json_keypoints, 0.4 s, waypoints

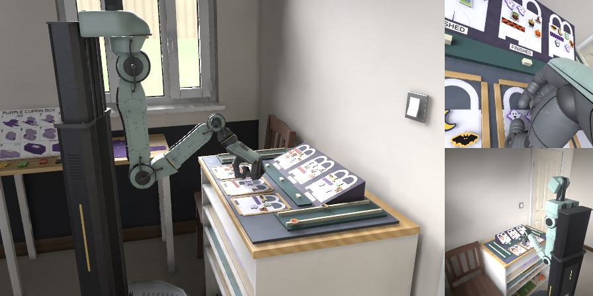R 484 66 16, 0 0 -100, 97 -26 0, 9, tips 22 36 129, 23 76 131, 8 52 89, -13 48 79. Base. Camera 495 -1429 619, -7 95 -30, 100 7 -2
{"arm": {"points": [484.7, 65.2, 136.4, 470.3, 69.3, 16.5, 498.5, 61.7, 16.4], "thumb": [22.0, 35.7, 128.8], "index": [23.5, 75.7, 131.0], "middle": [7.7, 52.3, 89.1], "ring": [-13.2, 48.3, 79.2]}, "base": [0.0, 0.0, 0.000]}

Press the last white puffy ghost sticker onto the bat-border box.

{"arm": {"points": [481.7, 65.1, 136.6, 471.2, 68.1, 16.7, 491.4, 62.6, 16.6], "thumb": [22.8, 38.8, 128.8], "index": [25.2, 66.1, 131.1], "middle": [7.4, 52.5, 89.6], "ring": [-13.2, 48.2, 79.1]}, "base": [0.1, 0.0, 0.000]}
